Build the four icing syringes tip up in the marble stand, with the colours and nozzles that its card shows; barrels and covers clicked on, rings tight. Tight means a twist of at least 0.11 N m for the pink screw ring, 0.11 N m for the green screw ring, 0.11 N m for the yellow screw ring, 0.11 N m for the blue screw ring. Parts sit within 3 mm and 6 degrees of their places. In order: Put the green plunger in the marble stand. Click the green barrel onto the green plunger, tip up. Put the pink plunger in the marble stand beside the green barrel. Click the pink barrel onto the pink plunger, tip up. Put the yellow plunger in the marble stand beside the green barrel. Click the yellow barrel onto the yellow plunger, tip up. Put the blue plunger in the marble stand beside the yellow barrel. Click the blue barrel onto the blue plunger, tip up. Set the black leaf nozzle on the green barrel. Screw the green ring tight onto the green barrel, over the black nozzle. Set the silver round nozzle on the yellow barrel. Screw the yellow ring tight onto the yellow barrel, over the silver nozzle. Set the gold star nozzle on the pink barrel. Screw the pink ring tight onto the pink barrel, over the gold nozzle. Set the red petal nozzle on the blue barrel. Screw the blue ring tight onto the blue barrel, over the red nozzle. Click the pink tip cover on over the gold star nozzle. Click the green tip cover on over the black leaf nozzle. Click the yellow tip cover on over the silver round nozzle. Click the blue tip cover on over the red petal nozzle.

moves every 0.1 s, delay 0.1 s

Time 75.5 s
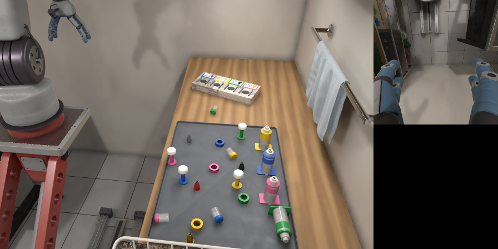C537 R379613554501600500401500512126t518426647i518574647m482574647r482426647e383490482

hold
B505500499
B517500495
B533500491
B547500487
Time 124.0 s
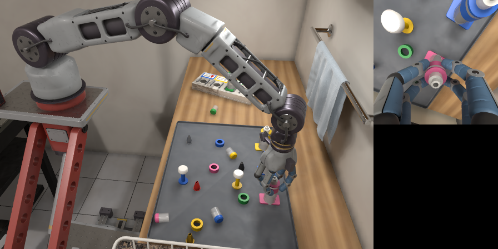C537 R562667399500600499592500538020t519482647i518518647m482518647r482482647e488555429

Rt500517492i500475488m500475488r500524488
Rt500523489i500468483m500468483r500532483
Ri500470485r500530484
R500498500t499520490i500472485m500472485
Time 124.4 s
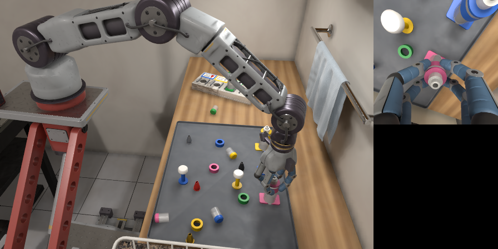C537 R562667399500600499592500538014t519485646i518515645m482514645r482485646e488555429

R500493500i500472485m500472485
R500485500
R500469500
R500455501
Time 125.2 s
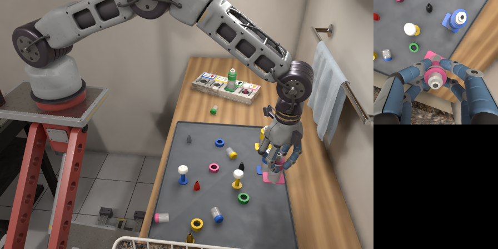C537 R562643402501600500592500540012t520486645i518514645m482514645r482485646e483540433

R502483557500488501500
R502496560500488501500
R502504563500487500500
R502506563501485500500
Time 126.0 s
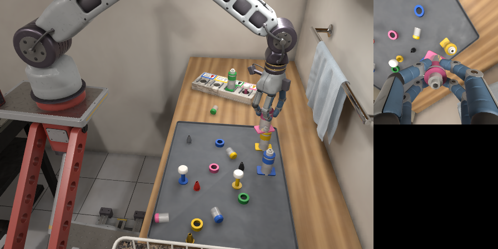C537 R564637450501600499571500570012t520486645i518514645m482514645r482485646e482527458

R502507562501483500500
R502506563501483500500
R502506562500483500500
R502507562500483500500
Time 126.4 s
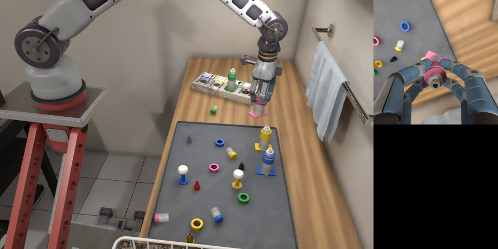C537 R564640476500600500552500586012t520486645i518514645m482514645r482485646e484528472

R502507562500483500500
R502507562501484500500
R502507562501485500500
R502507562500485500500
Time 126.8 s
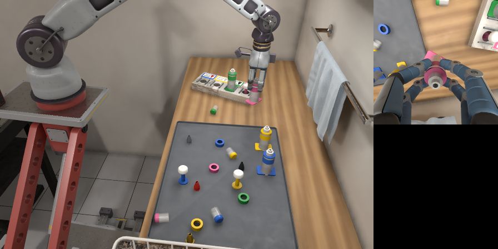C537 R565642502500600500530500596012t520486645i518514645m482514645r482485646e485533486

R502506563500486499500
R502506561501488500500
R501506556501489500500
R501506549500491500500
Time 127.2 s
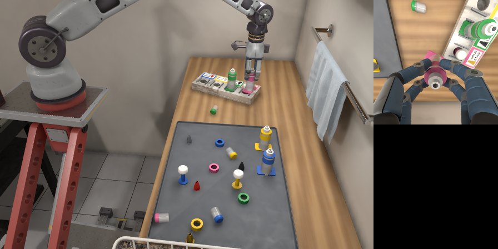C537 R566645528500600500510500599012t520486645i518514645m482514645r482485646e486542500

R501504535500494500500
R501503521
R500500509501499499500
R500500503
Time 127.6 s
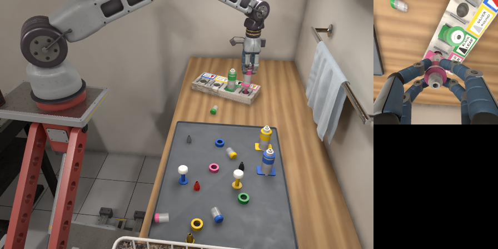C537 R566647543500600500501500600012t520486645i518514645m482514645r482485646e486550508

hold
hold
R501506500500499500500
R501512500
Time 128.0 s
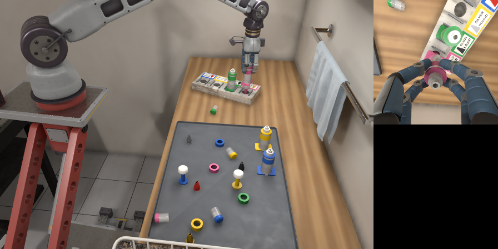C537 R566647544501600500500500600012t520486645i518514645m482514645r482485646e486549508

R500518500
R500520499
R500520500
R500519500
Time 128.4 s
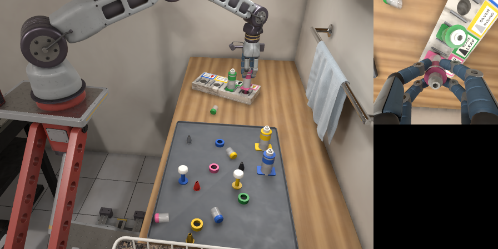C537 R566653544501600500499500600012t520486645i518514645m482514645r482485646e487553509

R500517500
R500515500
R500516499
R499518499
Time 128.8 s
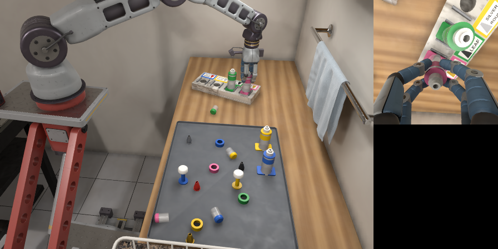C537 R567659545501600501499499600012t520487645i518514645m482514645r482485645e488557509

R499517499
R500513499
R500508499
R500503499
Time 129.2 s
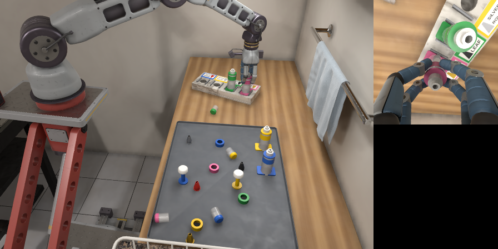C537 R566660545501600501499499600011t520487644i518514644m482514645r482485645e488558509

R500499499
R500497499
R500496499
hold
hold
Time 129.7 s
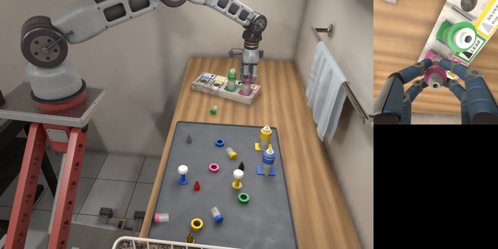C537 R566659545501600500499500600011t520487645i518514645m482514645r482485645e488557509

Rt499515493i500475488m500475488r500526487
Rt499503498i500490495m500490495r500511495
Rt499489502i500508501m500508501r500493501
Rt499485502i500514502m500514501r500486501
Rt499484502i500515502m500515501r500485501
Rt499492501i500511501m500511501
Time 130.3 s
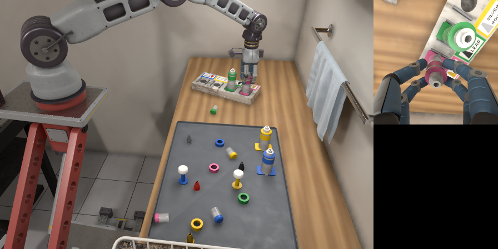C537 R566659544501600500499500600032t520475646i518523646m482523646r482477646e488557509

Rt499498500i500504500m500504500r500496500
Rr500500501
R500497500i500499500m500499500r500501500
R500490500
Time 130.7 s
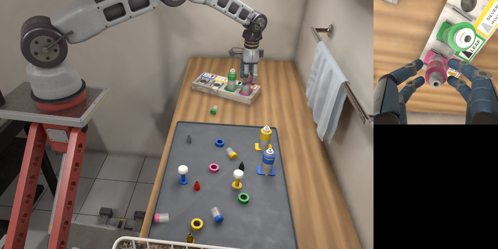C537 R566659544501600500499500600044t519470647i518530647m482530646r482470647e488556509

R500475498i500499500
R499459494
R497452482
R495457466500502501500
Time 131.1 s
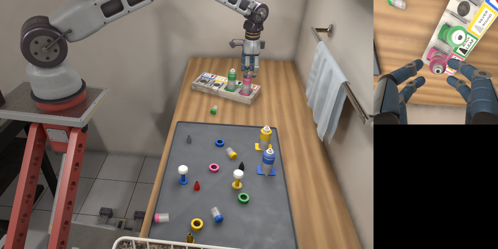C537 R566646542501600500499500600043t519470647i518529647m482529646r482471647e486550508

R492472450499503501500
R490492441499504500500
R489506437500505500500
R489513436500506501500
